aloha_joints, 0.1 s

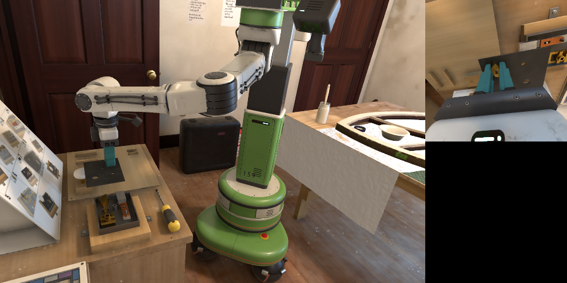R joints -5 83 97 85 -84 -82 -36, 725 -332 116, 0 0 -100, 70 71 -1, 18. Torso joints 459. Base. Camera 1368 221 592, -85 -29 -43, -36 93 8
[-0.087, 1.457, 1.694, 1.483, -1.471, -1.436, -0.633, 0.19, 0.459, 0.000, 0.000, 0.000]

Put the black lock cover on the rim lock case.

[-0.203, 1.471, 1.703, 1.489, -1.480, -1.432, -0.522, 0.00, 0.458, 0.000, 0.000, 0.000]
